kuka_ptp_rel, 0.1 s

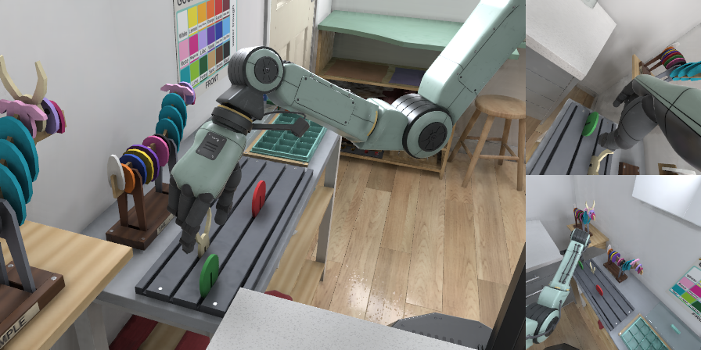R joints -33 28 91 20 -85 -42, 578 412 116, 15 -2 -99, 24 97 2, 46, tips 20 11 149, 19 100 150, 8 52 90, -13 49 79. Torso joints 659. Base. Camera 343 1002 580, 21 -84 -50, -97 -26 3

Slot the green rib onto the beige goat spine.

PTP_REL {A1 0.22, A2 -0.15, A3 -2.51, A4 1.75, A5 1.22, A6 -3.63}
GRIP(45.7)
